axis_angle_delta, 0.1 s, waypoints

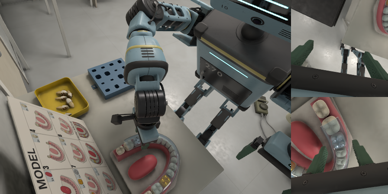R 574 -28 75, 0 0 -100, -40 -91 0, 56. L 462 273 224, 0 0 -100, 0 -100 0, 110. Base. Camera 788 126 644, -48 -38 -79, -73 67 12

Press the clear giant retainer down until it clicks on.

right position: -0.1 -0.1 -0.1; rotation: -0.56 0.80 0.22 0.2; gripper: 5.8
left position: 0.0 0.0 0.0
base: 0.0 0.0 0.0
